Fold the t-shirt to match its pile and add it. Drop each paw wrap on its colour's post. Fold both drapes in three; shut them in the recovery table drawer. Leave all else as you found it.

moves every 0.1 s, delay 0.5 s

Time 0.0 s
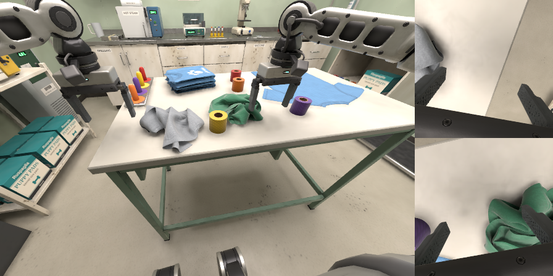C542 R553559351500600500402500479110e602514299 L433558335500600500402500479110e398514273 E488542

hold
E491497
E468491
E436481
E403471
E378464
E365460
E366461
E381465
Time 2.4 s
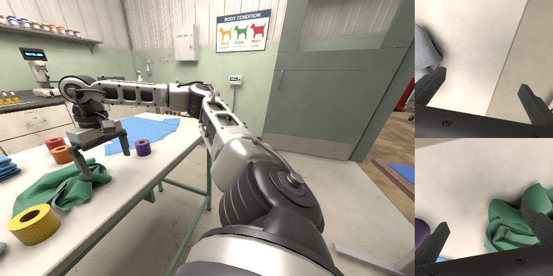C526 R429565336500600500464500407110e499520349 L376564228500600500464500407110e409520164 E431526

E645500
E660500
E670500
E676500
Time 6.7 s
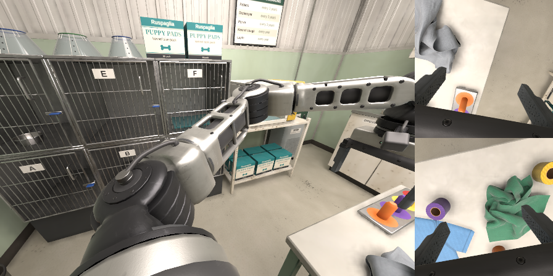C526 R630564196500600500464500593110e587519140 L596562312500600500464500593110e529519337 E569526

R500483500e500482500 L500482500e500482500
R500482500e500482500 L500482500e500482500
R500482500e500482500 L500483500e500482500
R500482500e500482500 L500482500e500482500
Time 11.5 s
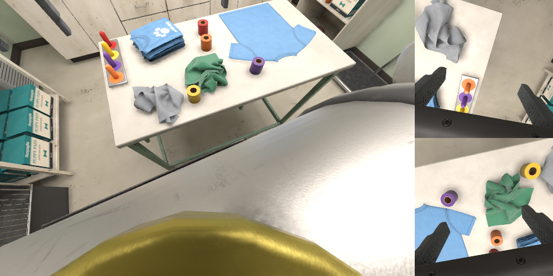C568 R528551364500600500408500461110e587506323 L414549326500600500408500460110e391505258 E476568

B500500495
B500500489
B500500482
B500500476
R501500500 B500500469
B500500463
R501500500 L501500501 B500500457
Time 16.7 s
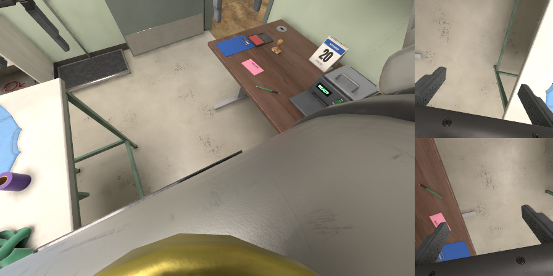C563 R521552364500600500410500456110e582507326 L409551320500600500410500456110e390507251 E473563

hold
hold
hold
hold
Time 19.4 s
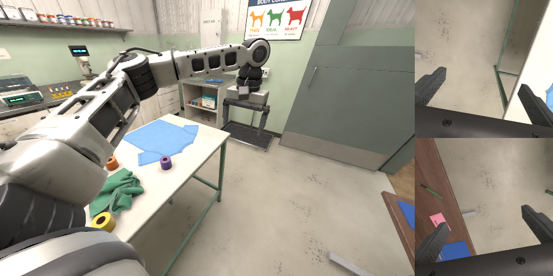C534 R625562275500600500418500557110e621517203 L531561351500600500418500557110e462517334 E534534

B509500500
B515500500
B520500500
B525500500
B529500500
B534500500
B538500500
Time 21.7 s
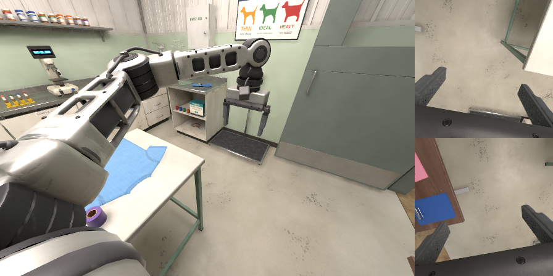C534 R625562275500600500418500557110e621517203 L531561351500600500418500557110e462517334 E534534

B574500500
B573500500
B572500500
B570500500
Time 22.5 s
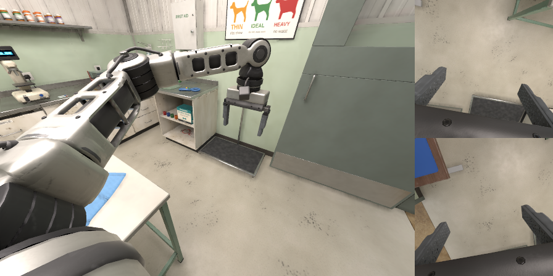C534 R625562275500600500418500557110e621517203 L531561351500600500418500557110e462516334 E534534

B559500500
B556500500
B552500500
B548500500
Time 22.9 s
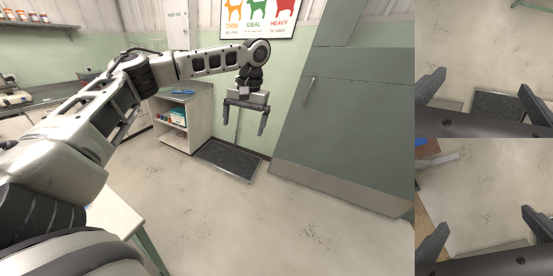C534 R625562275500600500418500557110e621517203 L531561351500600500418500557110e462516334 E534534

B545500500
B541500499
B536500499
B531500500
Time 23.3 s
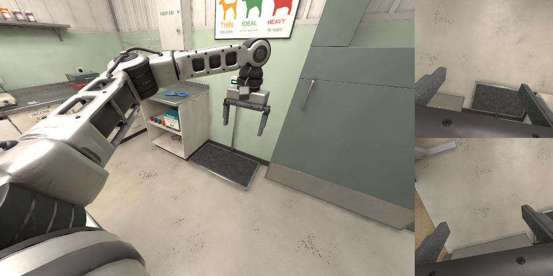C534 R625562275500600500418500557110e621517203 L531561351500600500418500557110e462516334 E534534

B527500501
B522500500
B517500500
B512500500
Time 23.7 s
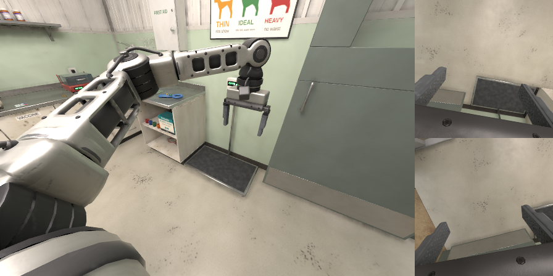C534 R625562275500600500418500557110e621517203 L531561351500600500418500557110e462516334 E534534

B508500500
hold
B503500503
B508500509
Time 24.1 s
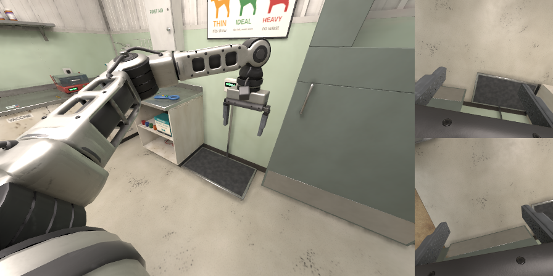C534 R625562275500600500418500557110e621517203 L531561351500600500418500557110e462516333 E534534

B515500516
B520500522
R500501502 L500501502 B525501527
L499500500 B531501533
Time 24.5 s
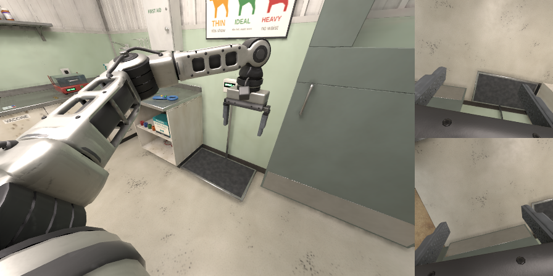C534 R625562275500600500418500557110e621517203 L531561351500600500418500557110e462516334 E534534

B536501539
B541501544
R500500501 B545502549
B549503554
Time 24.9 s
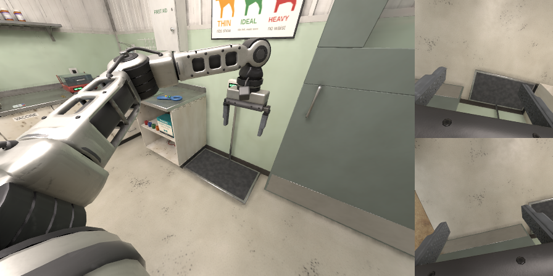C534 R625562275500600500418500557110e621517203 L531561351500600500418500557110e462516334 E534534

L499500501 B553503558
B557503562
B561504566
R500500501 B564504570
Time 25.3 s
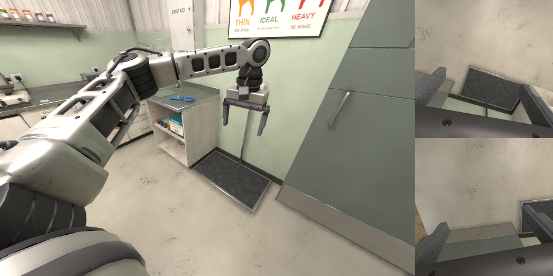C534 R625562275500600500418500557110e621517204 L531561351500600500418500557110e462517334 E534534

L499501501 B566504573
B568505575
B570505576
B572505578
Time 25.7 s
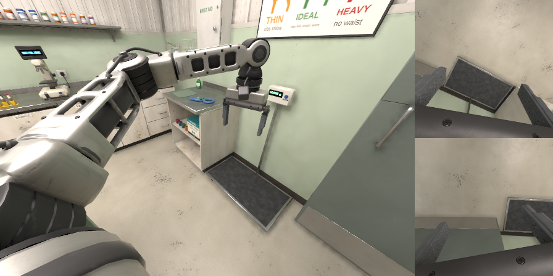C534 R625562275500600500418500557110e621517204 L531560351500600500418500557110e462517334 E534534

B573505580
B573506580
R499500501 B573506580
B573506580
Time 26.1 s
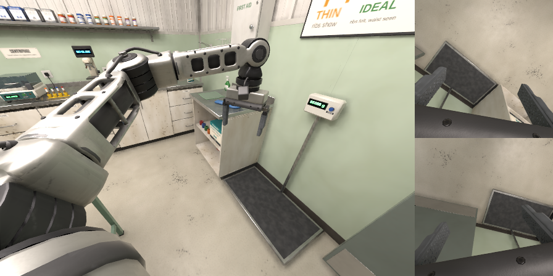C534 R625562275500600500418500557110e621517204 L531561351500600500418500557110e461517334 E534534

B572505579
B571505578
B570505576
B568505574
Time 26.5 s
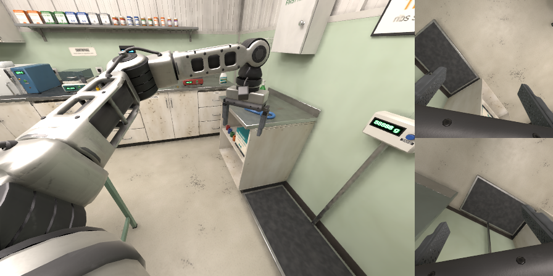C534 R625562275500600500418500557110e621517204 L531561351500600500418500557110e461517334 E534534

B565504571
B562504568
B559503565
B556503561
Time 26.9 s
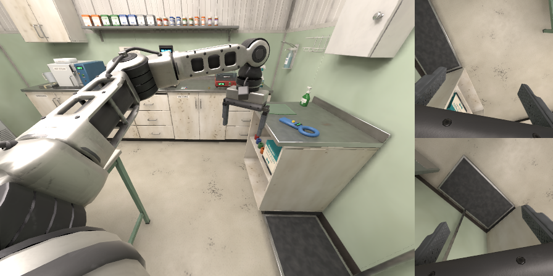C534 R625562275500600500418500557110e621517204 L531561351500600500418500557110e461517334 E534534

B552503557
R500500499 B548503552
B543502548
B538501543
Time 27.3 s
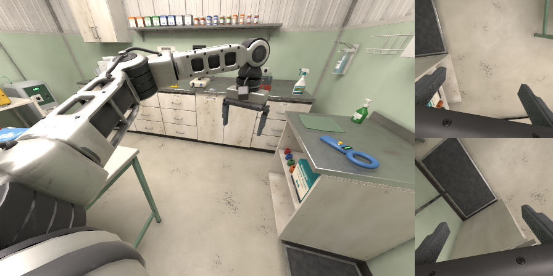C534 R625562275500600500418500557110e621517204 L531561351500600500418500557110e461517334 E534534

B534501537
R500499498 B529501531
L501500500 B523500525
B518500519
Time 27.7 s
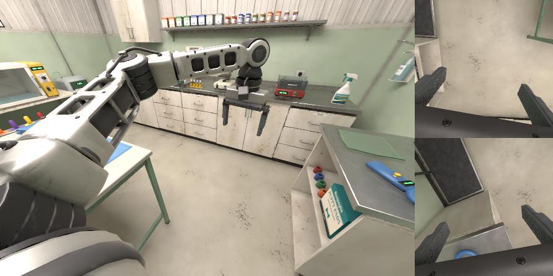C534 R625562275500600500418500557110e621516204 L531561351500600500418500557110e461517334 E534534

B512500514
R500500499 L500499499 B507500508
hold
hold
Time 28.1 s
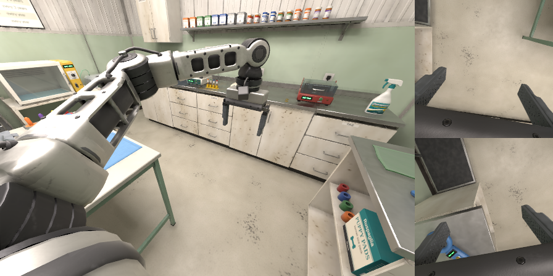C534 R625562275500600500418500557110e621517203 L531561351500600500418500557110e462517334 E534534

hold
hold
hold
E493505
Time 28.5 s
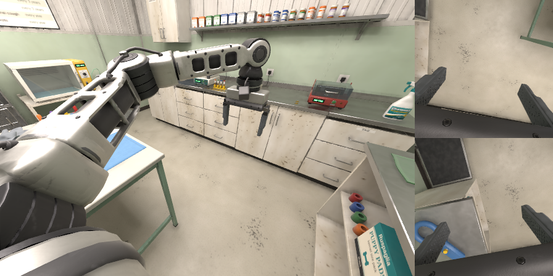C534 R625562275500600500418500557110e621517203 L531561351500600500418500557110e462517333 E534534

E472518
E443536
E421549
E419550
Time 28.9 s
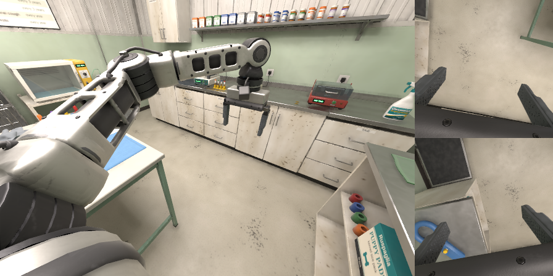C534 R625562275500600500418500557110e621517203 L531561351500600500418500557110e462516334 E534534

E440537
hold
hold
hold
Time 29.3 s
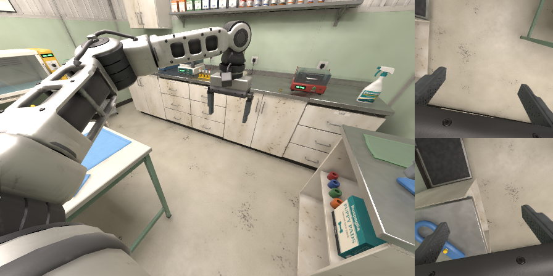C539 R617560292500600500411500545110e624515221 L514559354500600500410500545110e448515328 E526540

hold
hold
hold
hold
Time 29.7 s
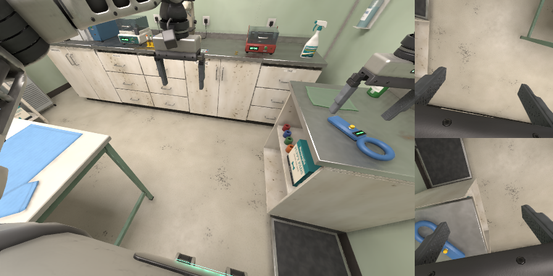C548 R598557320500600500402500522110e622512252 L483555355500600500402500521110e425511313 E512548

B501500502
B504500508
B508500515
B512500523
B516500530
R499500501 L499500500 B519501537
B522501543
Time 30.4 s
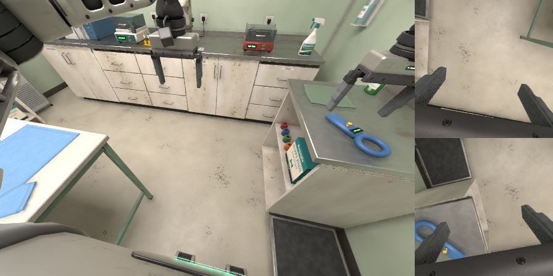C548 R597557321500600500402500521110e622511253 L482555355500600500402500521110e425511313 E511549

B526501549
B529501555
L500501501 B531502560
R499500501 B534502565
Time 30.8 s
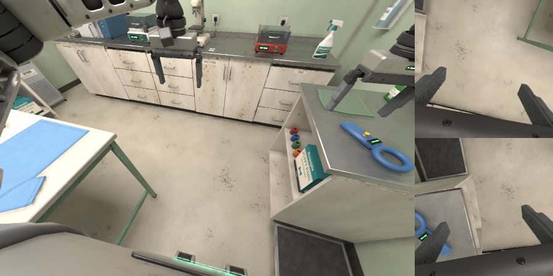C548 R597557321500600500402500521110e622511251 L482555355500600500402500521110e425511313 E511549

B536503569
B538503573
L499500500 B540503577
B542503579
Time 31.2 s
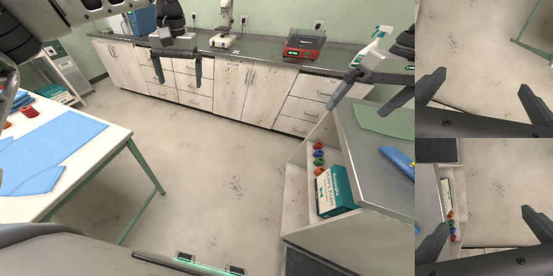C548 R597557321500600500402500521110e622511249 L482555355500600500402500520110e426511313 E511549

B542503581
B543503583
B543503584
B543503583
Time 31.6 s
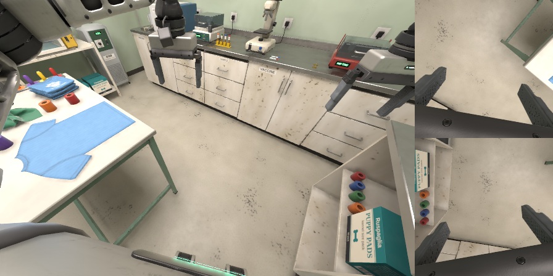C548 R597557321500600500402500521110e622511248 L481555355500600500402500520110e426511312 E511549

B543503582
B543504581
B542504580
B540503578
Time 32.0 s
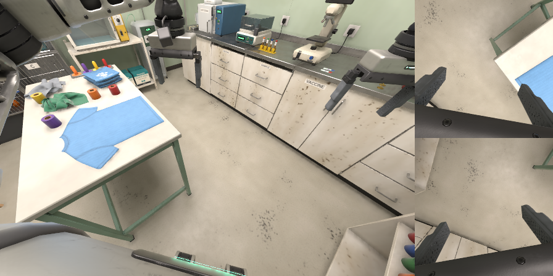C548 R597557321500600500402500521110e622511248 L481555355500600500402500520110e426511312 E511549

B538502574
B537502570
B535502566
B532502562
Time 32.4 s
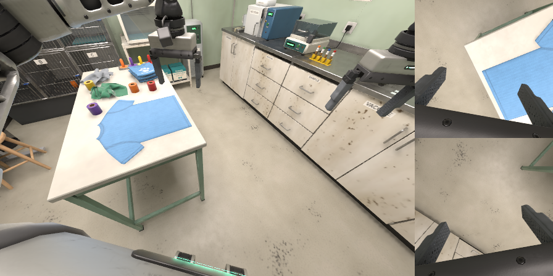C548 R597557321500600500402500521110e622511248 L481555355500600500402500521110e426511312 E511549

B529502557
B526501551
L501500500 B523501545
R501500499 B520501538
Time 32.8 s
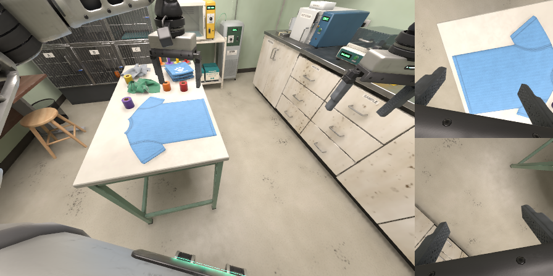C548 R597557321500600500402500521110e622511249 L481555355500600500402500521110e426511312 E511549

B517500531
B513500524
R501500499 L501499499 B509500518
R501500499 L501499499 B505500511
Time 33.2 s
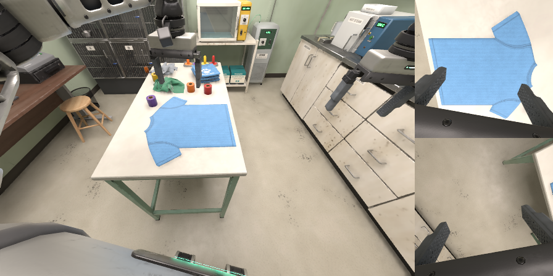C549 R597557321500600500402500521110e622511251 L481555355500600500402500521110e425511312 E511549

hold
B501500500
B503500499
R500500500 B505500500
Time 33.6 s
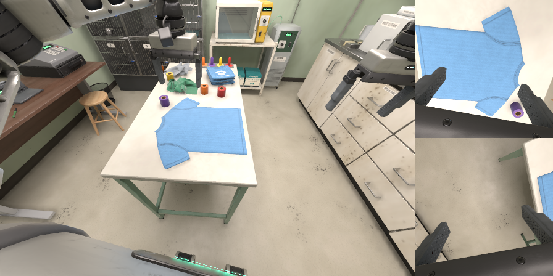C549 R597557321500600500402500521110e622511252 L482555355500600500402500521110e425511312 E511549

L500501501 B506500500
B508500500
B509500500
B509500500
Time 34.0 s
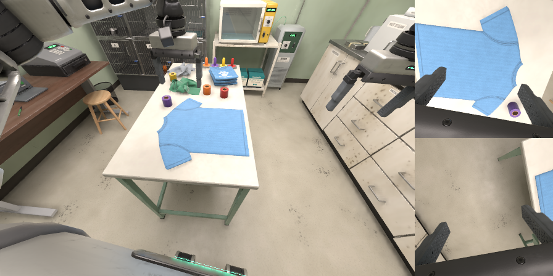C548 R598557321500600500402500521110e622512254 L482555355500600500402500521110e424511313 E511549

B510500500
B510500500
B510500501
B509500501
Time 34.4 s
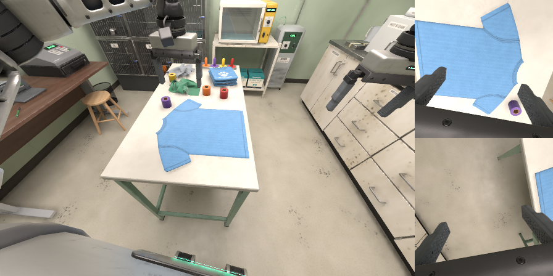C548 R598556321500600500402500521110e622512253 L482555355500600500402500521110e424511312 E511549

B509500500
B508500500
B506500500
B505500500
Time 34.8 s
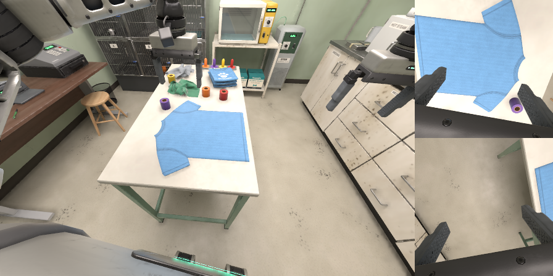C548 R598557321500600500402500521110e622511253 L482555355500600500402500521110e424511312 E511549

hold
B502500500
hold
hold
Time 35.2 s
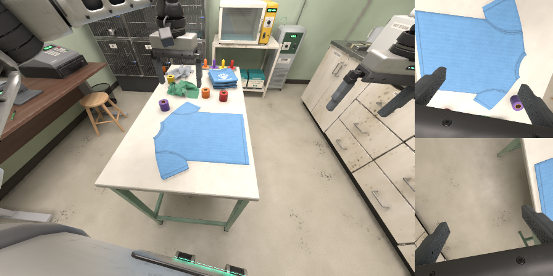C549 R598557321500600500402500521110e622511253 L482555355500600500402500521110e424511312 E511549

hold
hold
hold
hold
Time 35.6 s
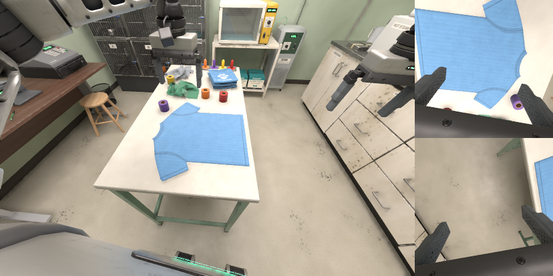C548 R598557321500600500402500521110e622511253 L482555355500600500402500521110e424511312 E511549

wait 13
R500503500 L500503500
R500509500e500509500 L500509500e500509500
R500516500e500517500 L500516500e500517500
R500522500e500521500 L500522500e500521500
R500526500e501523500 L500526500e499523500
R500524500e501522500 L500524500e499522500
R500519500e500519500 L500519500e500519500
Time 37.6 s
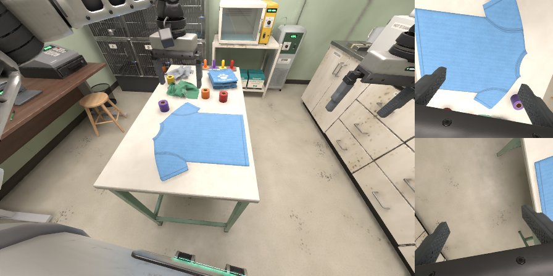C548 R598557321500600500402500521110e622511254 L482556355500600500402500521110e424511313 E511549

R500518500e500519500 L500518500e500519500
R500519500e500519500 L500519500e500519500
R500518500e500518500 L500518500e500519500
R500517500e499518500 L500518500e500518500
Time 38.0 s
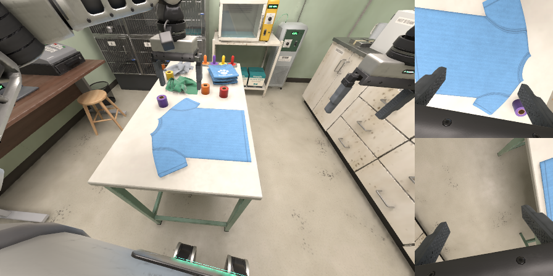C548 R598559321500600500402500521110e622511253 L482557355500600500402500520110e424511313 E511549

R500519500e500519500 L500519500e501519500
R500518500e499519500 L500517500e501519500
R500512500e499516501 L500512500e501515500
hold
